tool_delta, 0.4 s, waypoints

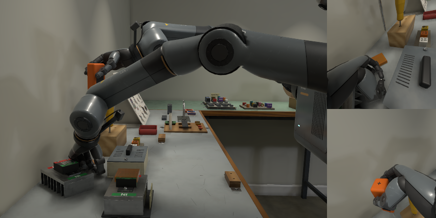R -217 32 923, -58 58 -57, -71 -1 70, 36, tips 17 17 124, 25 69 125, 6 69 124, -15 70 121. L -186 311 800, 29 94 16, 74 -12 -67, 0, tips 17 -36 107, 25 -55 109, 6 -44 70, -13 -40 63. Base. Camera 1160, 0 15 99, 100 -1 0

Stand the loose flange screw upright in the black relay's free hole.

R500500499500500500485t505540487i499480493m500486494r498495499 L501501498t501499500i500502499m500500499r500500499 B500500500
